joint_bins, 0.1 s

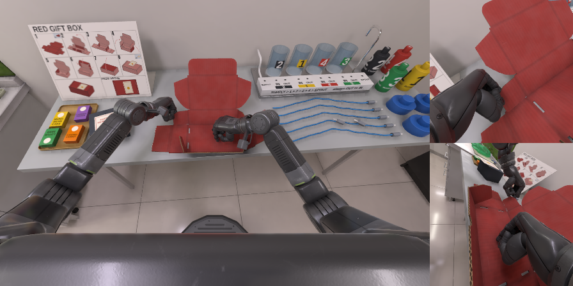R joints 21 15 -29 97 51 -66 -27, 438 -13 875, 2 23 -97, 52 83 21, 0, tips 21 44 80, 17 47 124, 6 44 75, -10 40 66, -22 39 60. L joints 28 34 -34 91 44 -47 21, 547 166 890, 12 -34 -93, -96 20 -19, 0, tips 21 -44 80, 17 -48 125, 7 -44 74, -10 -40 66, -22 -39 60. Torso joints 378. Base. Head 0 58. Camera 58 0 1456, 53 0 -85, 0 -100 0

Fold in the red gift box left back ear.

128 128 128 128 128 128 128 0 128 128 128 128 126 128 128 128 128 128 128 128 128 128 128 124 129 129 141 117 121 138 0 128 128 128 128 128 128 128 128 128 128 128 128 128 128 128 128 128 128 128 128 128
